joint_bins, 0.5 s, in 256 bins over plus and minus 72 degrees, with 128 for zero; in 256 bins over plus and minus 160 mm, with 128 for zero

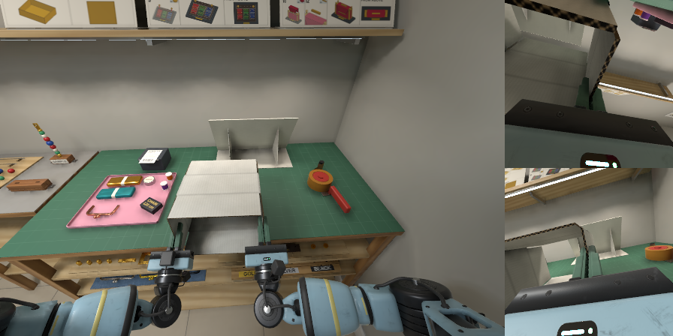R joints 53 22 -94 98 -71 -89 -76, 471 -55 154, 95 0 32, 0 -100 1, 3. L joints 59 40 -104 97 -70 -88 126, 492 210 114, 95 -1 32, 1 100 0, 3. Torso joints 489. Base. Camera 137 -5 624, 78 -5 -62, -6 -100 0

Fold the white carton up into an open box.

142 150 145 171 178 133 99 1 143 129 140 166 174 135 88 0 128 128 128 128
